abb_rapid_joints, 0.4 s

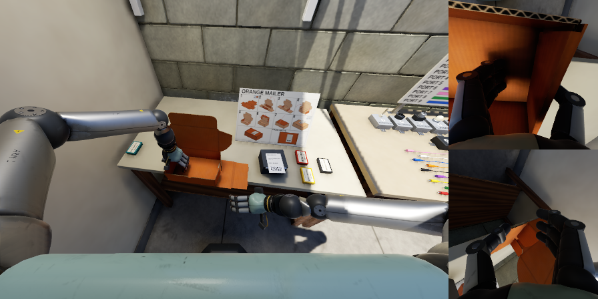R joints 45 63 -100 126 -4 -17 2, 359 -58 840, 31 72 -62, -46 69 56, 44, tips 0 -32 145, 23 30 147, 0 31 147, -23 30 146. L joints 87 36 -115 86 -64 -2 44, 549 247 821, 0 2 -100, 12 99 2, 61, tips 0 40 145, 23 -38 147, 0 -39 147, -23 -38 147. Torso joints 775. Base. Head 0 52. Camera 126 -1 1495, 62 0 -78, 0 -100 0
T_ROB_R: MoveAbsJ [45.0,62.6,-99.7,126.4,-4.0,-16.9,2.0], vmax, fine, tool0;
T_ROB_R: g_MoveTo 44.4;
T_ROB_R: Set_thumb [0.0,-31.6,145.0];
T_ROB_R: Set_index [23.0,30.3,146.7];
T_ROB_R: Set_middle [0.0,30.5,146.7];
T_ROB_R: Set_ring [-23.0,30.4,146.2];
T_ROB_L: MoveAbsJ [86.9,35.9,-115.1,85.9,-63.6,-1.5,43.5], vmax, fine, tool0;
T_ROB_L: g_MoveTo 61.3;
T_ROB_L: Set_thumb [0.0,40.2,144.6];
T_ROB_L: Set_index [23.0,-37.7,146.7];
T_ROB_L: Set_middle [0.0,-38.8,146.7];
T_ROB_L: Set_ring [-23.0,-38.0,146.8];
Set_torso [774.7];
Set_base [0.0,0.0,0.0];
Set_head [0.0,51.7];

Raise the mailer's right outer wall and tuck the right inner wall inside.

T_ROB_R: MoveAbsJ [31.6,60.5,-102.0,112.2,18.8,-1.2,16.8], vmax, fine, tool0;
T_ROB_R: g_MoveTo 44.5;
T_ROB_R: Set_thumb [0.0,-31.5,145.1];
T_ROB_R: Set_index [23.0,29.7,146.8];
T_ROB_R: Set_middle [0.0,30.3,145.9];
T_ROB_R: Set_ring [-23.0,30.5,146.2];
T_ROB_L: MoveAbsJ [85.9,34.2,-115.9,84.3,-63.7,-2.4,44.1], vmax, fine, tool0;
T_ROB_L: g_MoveTo 59.4;
T_ROB_L: Set_thumb [0.0,40.4,144.4];
T_ROB_L: Set_index [23.0,-44.6,147.7];
T_ROB_L: Set_middle [0.0,-36.8,147.7];
T_ROB_L: Set_ring [-23.0,-42.9,148.1];
Set_torso [773.8];
